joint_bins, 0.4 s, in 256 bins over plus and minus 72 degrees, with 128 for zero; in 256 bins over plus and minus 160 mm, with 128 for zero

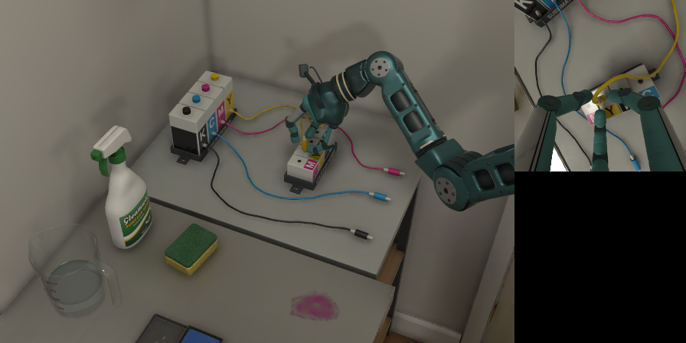R joints 2 32 87 47 -80 122, 631 94 940, 28 22 -93, -44 -84 -33, 28, tips 0 -22 153, 19 11 153, -19 11 153. Torso joints 675. Base. Camera -271 784 1960, 60 -38 -70, -55 -84 -2

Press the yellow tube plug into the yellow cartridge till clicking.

120 147 105 107 112 139 48 128 128 128 128 128 128 128 128 128 128 128 128 128
